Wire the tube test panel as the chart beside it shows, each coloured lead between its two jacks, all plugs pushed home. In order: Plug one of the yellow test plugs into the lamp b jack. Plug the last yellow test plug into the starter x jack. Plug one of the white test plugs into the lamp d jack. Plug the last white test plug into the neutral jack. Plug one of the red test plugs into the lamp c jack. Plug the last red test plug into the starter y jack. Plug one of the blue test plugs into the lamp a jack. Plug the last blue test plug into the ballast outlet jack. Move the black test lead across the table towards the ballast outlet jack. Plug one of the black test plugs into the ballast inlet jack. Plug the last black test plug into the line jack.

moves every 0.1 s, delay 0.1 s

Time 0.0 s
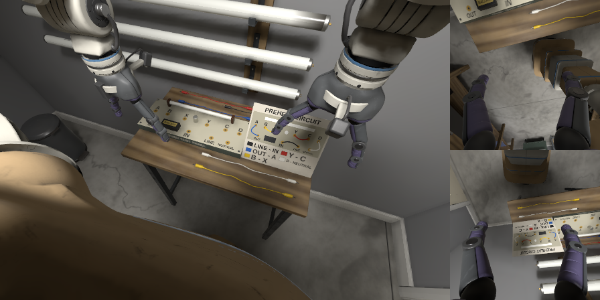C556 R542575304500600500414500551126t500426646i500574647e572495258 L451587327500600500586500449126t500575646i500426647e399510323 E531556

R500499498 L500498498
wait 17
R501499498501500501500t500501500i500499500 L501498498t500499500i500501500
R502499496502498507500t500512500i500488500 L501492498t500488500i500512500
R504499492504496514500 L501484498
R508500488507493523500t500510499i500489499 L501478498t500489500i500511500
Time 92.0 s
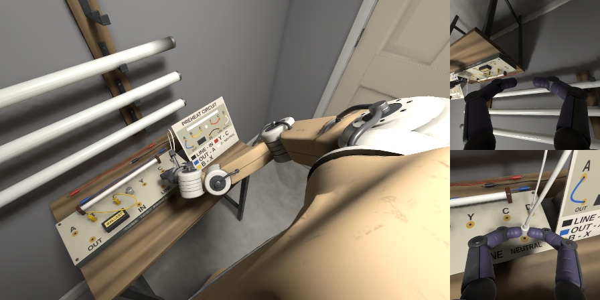C548 R454650360459562567585499553006t500487630i500510630e538588337 L381611223476577560407500462024t500521630i500480631e398527133 E453548

R502508500502499500500e498506494
R503509499502499499500e498507493
R502508499e499507493
R502506500
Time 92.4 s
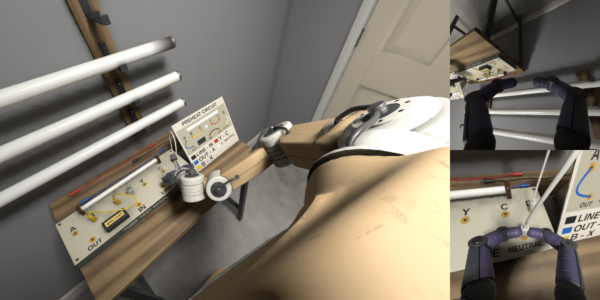C548 R455653360459561568584497554006t500487630i500510630e538590335 L381611223476577560407500462024t500521630i500480631e398527133 E453548

R501503500
hold
Rt500509494i500486492
Rt500511493i500484490
R501501500t500513491i500481487
R501505499499500500500t500515490i500478485
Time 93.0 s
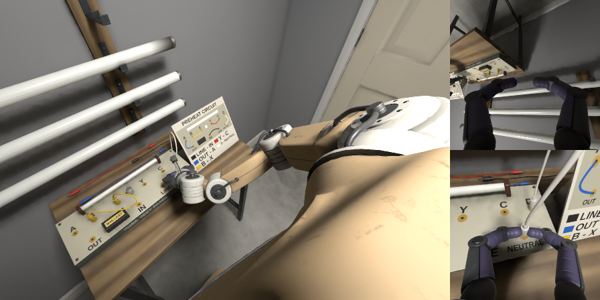C548 R455655360459561568584497554006t500487630i500511630e537591334 L381611223476577560407500462024t500521630i500480631e398527133 E453548

R502507499t500516489i500476483e502507493
R502508499e502508491
R502507499e501507492
R501506499e500506493
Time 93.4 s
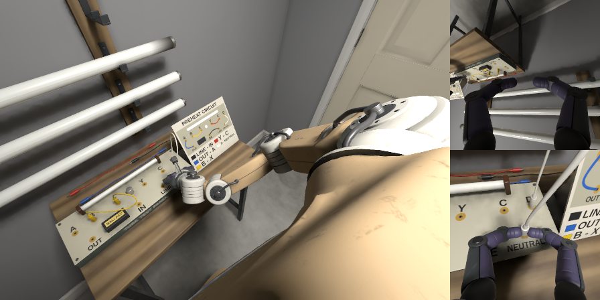C548 R454656360459561567584498554006t500488630i500511630e538593332 L381611223476577560407500462024t500521630i500480631e398527133 E453548

R502506499e500505494
hold
hold
hold
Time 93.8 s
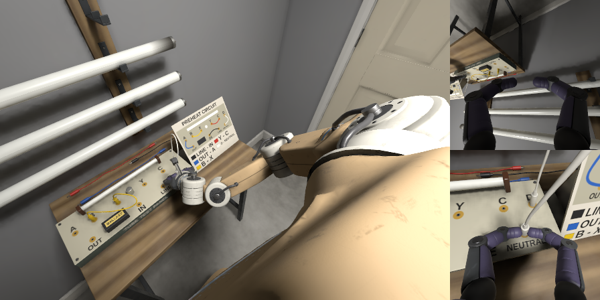C548 R454658360459561567584498554006t500488630i500511630e538594330 L381611223476577560407500462024t500521630i500480631e398527133 E453548

R501504499
R502505499
R502505499e500505494
hold
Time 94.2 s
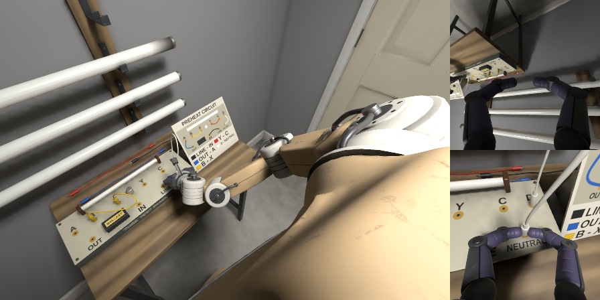C548 R454658361458561567584498554006t500488629i500511630e538595330 L381611223476577560407500462024t500521630i500480631e398527134 E453548

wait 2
R502506499
Rt500512493i500481488
R502503499t500504498i500493497e501505494
R501499498500500500500t500499500i500501500e501505494
